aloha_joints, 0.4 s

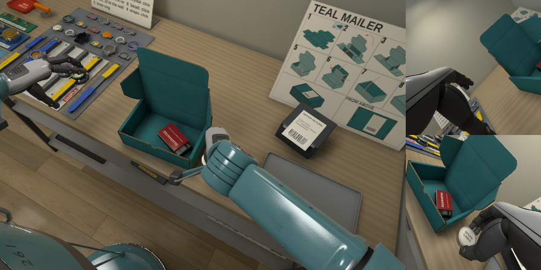R joints 90 55 -105 122 43 -51 59, 457 -173 112, 2 1 -100, 90 43 2, 38, tips 15 20 125, 21 74 125, 5 71 125. L joints 56 78 -84 138 -12 -47 89, 441 241 152, 49 -12 -87, -84 22 -50, 96, tips 15 12 123, 22 -104 125, 4 -106 125. Torso joints 359. Base. Camera 208 -257 652, 47 21 -86, 47 -88 4
[0.974, 1.364, -1.464, 2.414, -0.216, -0.821, 1.556, 1.00, 0.015, 0.012, 0.123, 0.022, -0.104, 0.125, 0.004, -0.106, 0.125, 1.565, 0.967, -1.838, 2.136, 0.752, -0.887, 1.037, 0.39, 0.015, 0.020, 0.125, 0.021, 0.074, 0.125, 0.005, 0.071, 0.125, 0.359, 0.000, 0.000, 0.000]

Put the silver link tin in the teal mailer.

[0.975, 1.364, -1.463, 2.415, -0.216, -0.821, 1.556, 1.00, 0.015, 0.012, 0.123, 0.022, -0.106, 0.124, 0.004, -0.106, 0.125, 1.499, 0.592, -1.767, 2.097, 0.633, -1.278, 1.479, 0.24, 0.016, 0.034, 0.122, 0.020, 0.065, 0.123, 0.005, 0.068, 0.124, 0.359, 0.000, 0.000, 0.000]
